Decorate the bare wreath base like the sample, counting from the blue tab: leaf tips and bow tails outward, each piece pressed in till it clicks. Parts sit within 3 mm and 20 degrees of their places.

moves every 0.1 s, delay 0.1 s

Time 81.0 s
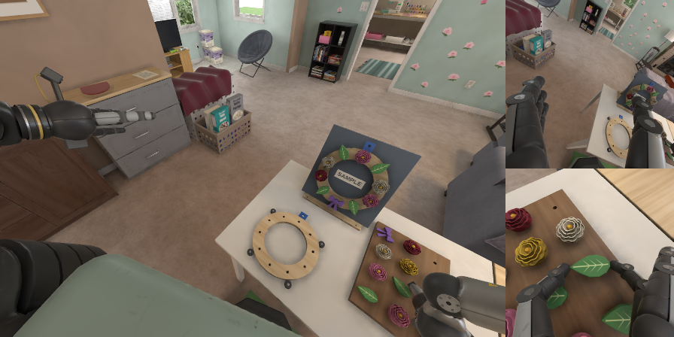C548 R635670267563574524537499407060t500460645i523600632m500538647r477597633e644567235 L425563348549542576586466463126t500576645i523426647m500426647r477426647e365569231

R500503499e501502493
Re501501495
hold
hold
hold
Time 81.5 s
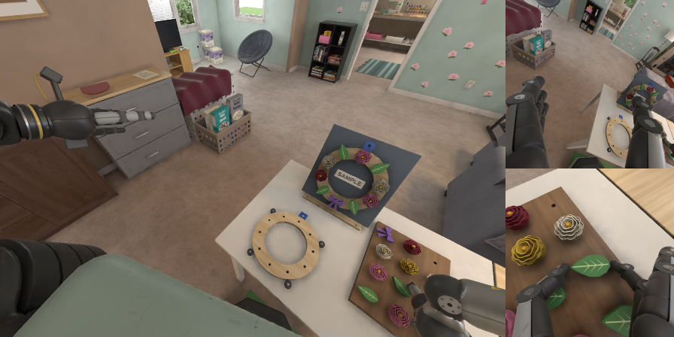C548 R635671267563574524537499407060t500460645i523600632m500538647r477597633e644568233 L425563348549542576586466463126t500576645i523426647m500426647r477426647e365568231

Rm500499500
Rt500499500m500499500
Rm500501500
hold
Rt500499500m500502500
Rt500498500m500502500
Rt500497500m500503500
Ri500501499m500503500r500502499
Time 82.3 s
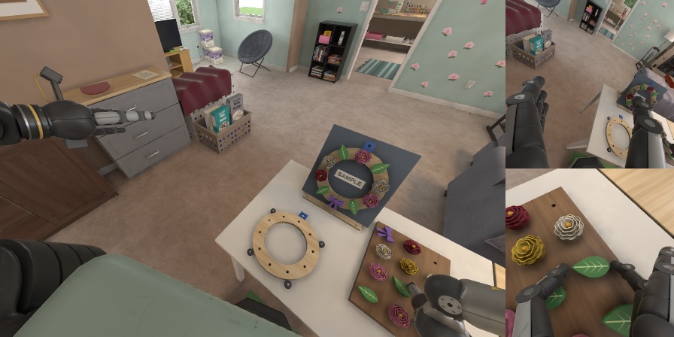C548 R635671267563574524537499407062t500459645i523600632m500539647r477597633e644568233 L425563348549542576586466463126t500576645i523426647m500426647r477426647e365568231

Ri500502498r500504498
Ri500502498r500504497
Ri500503497
Ri500504496e501501494
Rr500501499
Rr500501499
hold
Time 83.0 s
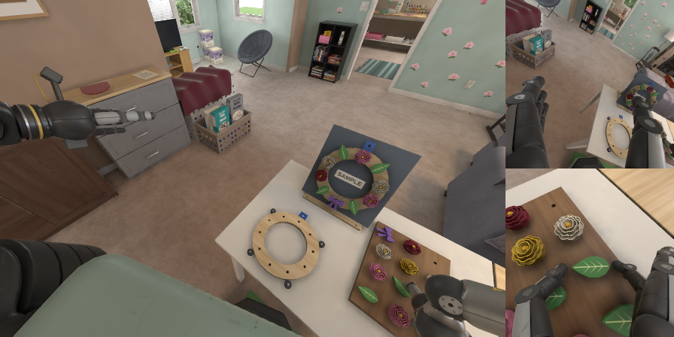C548 R635671267563574524537499407067t500457645i523599632m500542647r477602630e644569231 L425563348549542576586466463126t500576645i523426647m500426647r477426647e365569231

hold
Re501502492
Re501507483
Re501510478
R500501499e501511478
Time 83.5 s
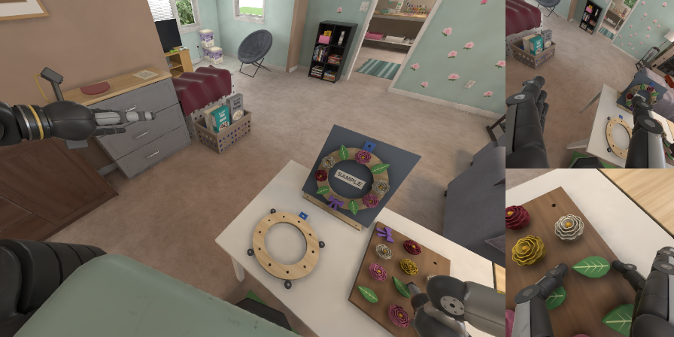C548 R635671267563574524537499407067t500457645i523599632m500542647r477602629e644571228 L425563348549542576586466463126t500576645i523426647m500426647r477426647e365569231

Re500510480
Re500508480
Re499507481
Re500507482
Re499506483
